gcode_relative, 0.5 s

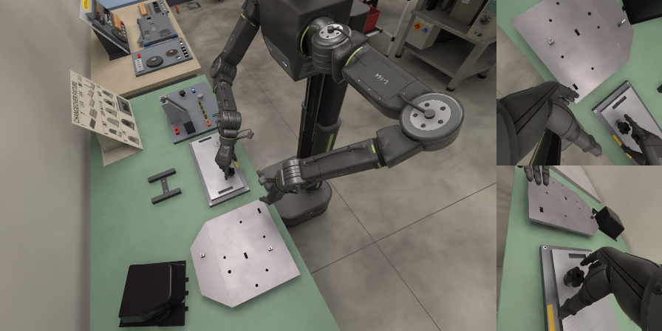R 414 162 942, -2 -4 -100, 70 71 -4, 56, tips 13 -7 104, 13 85 105, 5 36 62, -8 34 55, -18 33 50. L 352 331 1021, 23 -84 -48, -17 -52 83, 81, tips 13 11 103, 17 -89 104, 3 -90 105, -11 -90 102, -24 -88 86. Base. Camera 469 699 1701, -13 -56 -82, -92 38 -11

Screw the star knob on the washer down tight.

T1 G91 G1 X-7.2 Y-7.3 Z3.1 A-1.6 B2.2 C0.0 S55.2
